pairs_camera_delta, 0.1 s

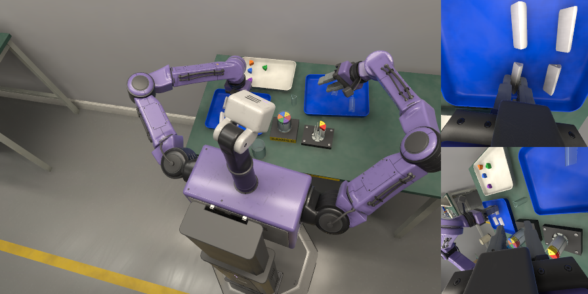R 369 -219 1263, -52 12 85, 77 50 40, 34. L 85 -188 1481, 17 45 88, -92 -25 31, 15. Base. Camera 1257, -17 -44 -88

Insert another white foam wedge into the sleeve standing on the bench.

R: position x=+0 y=+0 z=+0 | L: position x=+10 y=-17 z=-38 rotation rx=-2.6 ry=-0.2 rz=-7.9 grip=-3 | base forward=+0 left=+0 turn_left=+0.0
